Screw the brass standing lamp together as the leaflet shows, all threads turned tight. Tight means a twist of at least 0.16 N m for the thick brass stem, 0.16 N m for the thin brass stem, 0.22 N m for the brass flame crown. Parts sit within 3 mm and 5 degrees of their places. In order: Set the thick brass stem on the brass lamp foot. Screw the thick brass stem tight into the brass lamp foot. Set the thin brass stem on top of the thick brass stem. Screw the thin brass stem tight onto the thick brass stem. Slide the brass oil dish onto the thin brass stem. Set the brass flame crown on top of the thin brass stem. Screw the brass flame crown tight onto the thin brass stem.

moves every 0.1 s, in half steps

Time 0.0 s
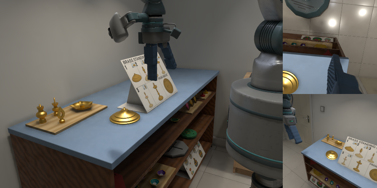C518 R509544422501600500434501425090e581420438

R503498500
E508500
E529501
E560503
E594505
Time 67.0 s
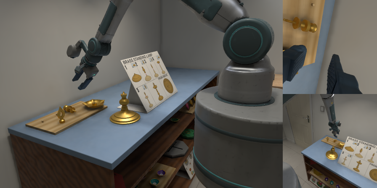C518 R415570523440567544453427549039e508455462

R504556488434582553500
R507554489435582553503
R506552487436580553500
R504552486437576551500
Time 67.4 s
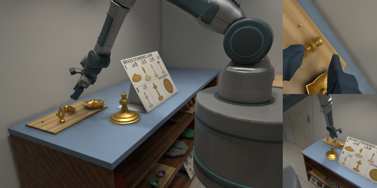C518 R415580520442567546510450586042e503462462

R505546487443568546500
R503538488454556539500
R505524491470538527500
R504514494481524517500
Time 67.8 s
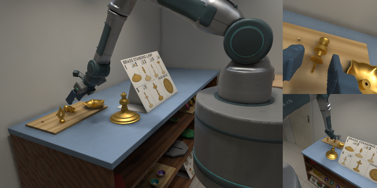C518 R415590518443567547560495580042e500468462

R502504496
R502500499497504502500
R502496499
hold
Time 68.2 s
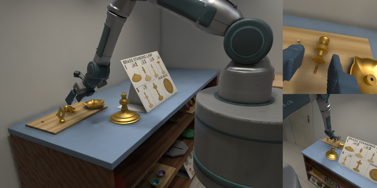C518 R415591517443567548564500577042e499469462

R501500502
R491514511500498500500
R478530521
R467542530
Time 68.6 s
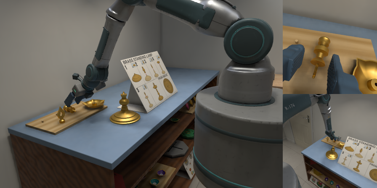C518 R412595520443567547564500577042e498473463

R466542531500500500500
R472534526
R481520518
R489512512500500500500
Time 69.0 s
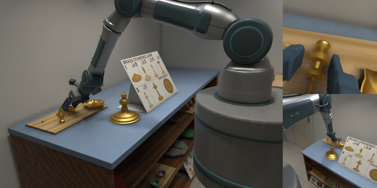C518 R406602525443567547564500577042e495483466

R495510509
R494508508
R495508507
R497504503
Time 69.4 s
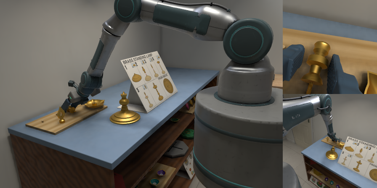C518 R404605527443568547564500577042e494487467

R501500502
hold
hold
R500496497500502500500
R497496497501502502460
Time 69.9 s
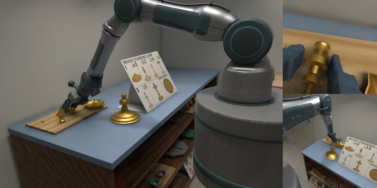C518 R404605527443568547564500577042e494487467

R497496497501502502460
R503498500500500500460
R503496500500500500460
hold
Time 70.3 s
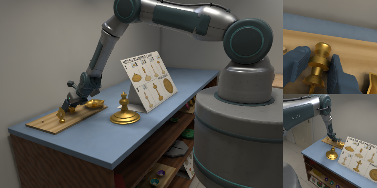C518 R404605526443567548564500576033e493487467

hold
R504494499
R504480499502498499500
R503460500505490496500
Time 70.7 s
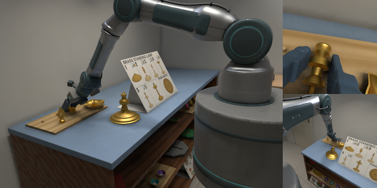C518 R404603526443567548564499577032e493487466

R502428499512472490500
R511406495521454482500
R540398485537440472500
R573410471550430462500
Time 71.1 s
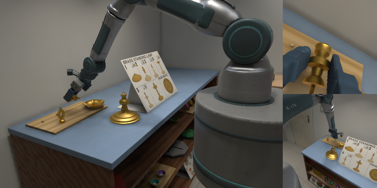C518 R406588525439568541538479590032e500472466

R591436463561424455500
R594454463566420449500
R590470465569420448500
R586470468570418449500
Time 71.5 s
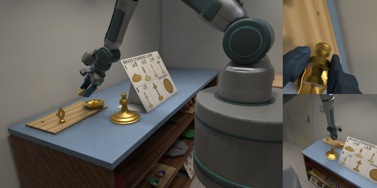C518 R427577517440570539468434568032e510455463

R586472467569418450500
R587470466569418449500
R586472465569418447500
R586472466568416447500
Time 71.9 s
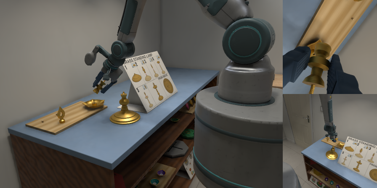C518 R444572510442571540422437500032e519444459

R585472468567416447500
R583472470566416447500
R576476472565416448500
R570482473559422451500
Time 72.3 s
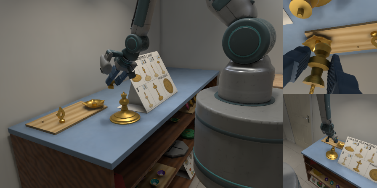C518 R459567505444573539425476439032e528435455

R570490473540450466500
R570496472518480484500
R555508478506496495500
R533514487502500499500
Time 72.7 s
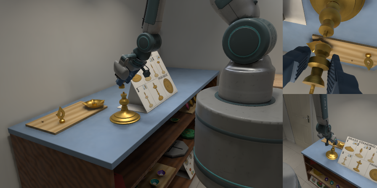C518 R473567500446574540439500420032e534431453

R515514496
hold
hold
hold
